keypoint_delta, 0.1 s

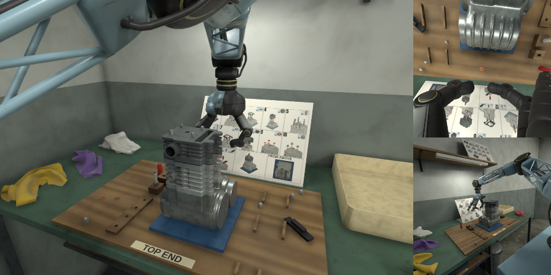R 56 280 686, 0 100 0, -94 0 33, 25, tips 0 -27 158, 30 120 161, 0 20 160, -30 124 157. Base. Camera 442, 0 35 94, 100 1 0

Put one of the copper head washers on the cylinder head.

R504531510497500503505501500t500502500i500505495m500500500r500501500 B500500500
